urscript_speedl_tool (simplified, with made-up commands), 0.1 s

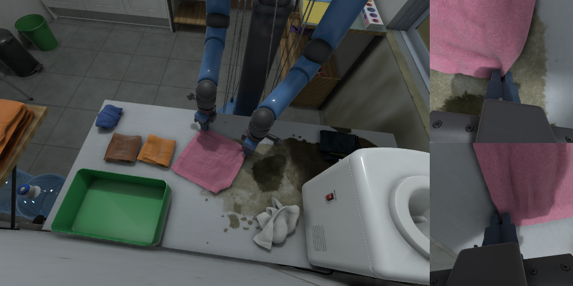R -29 771 477, -5 100 -8, -52 -10 -85, 5. L 161 772 356, -5 100 -8, 52 10 85, 4. Base. Camera 1540, 2 89 46, 100 -2 0

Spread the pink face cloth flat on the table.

right: speedl(in_tool([-0.005, 0.022, -0.065, -0.10, -0.05, -0.01]), a=5)
right: rq_move(255)
left: speedl(in_tool([0.003, -0.023, -0.061, 0.00, 0.00, 0.00]), a=5)
left: rq_move(255)
set_base([0.000, 0.000, 0.00])
